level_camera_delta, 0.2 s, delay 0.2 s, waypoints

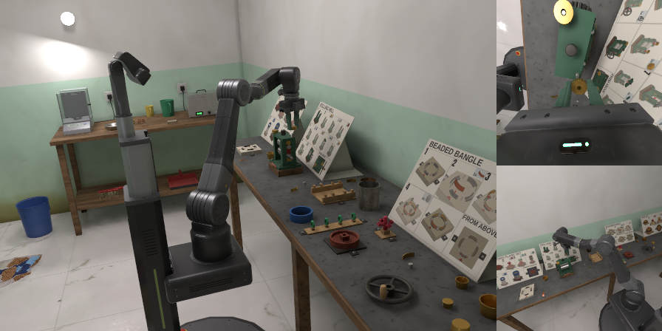R 164 466 1901, 0 100 0, 84 0 54, 29. Base. Camera 688, -2 32 95, 100 8 0

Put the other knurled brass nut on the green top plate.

R496509501500500500471 B500499500
